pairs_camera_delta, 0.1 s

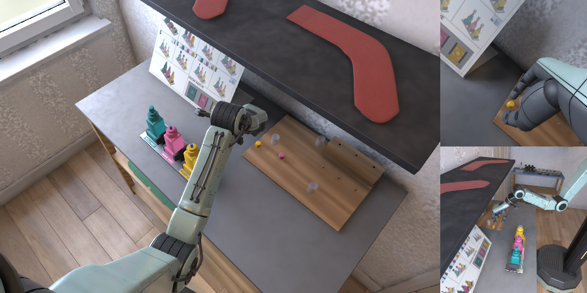R 78 -36 966, 2 54 84, 58 -69 44, 15, tips 19 32 149, 20 80 150, 8 52 90, -14 48 79. Base. Camera 888, -1 -55 -83

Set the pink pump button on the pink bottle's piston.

position x=+50 y=+18 z=+8 rotation rx=+0.4 ry=-0.1 rz=-0.9 grip=+1 thumb thumb_x=+0 thumb_y=+0 thumb_z=+0 index index_x=+0 index_y=+0 index_z=+0 middle middle_x=+0 middle_y=+0 middle_z=+0 ring ring_x=+0 ring_y=+1 ring_z=-1 | base forward=+0 left=+0 turn_left=+0.0
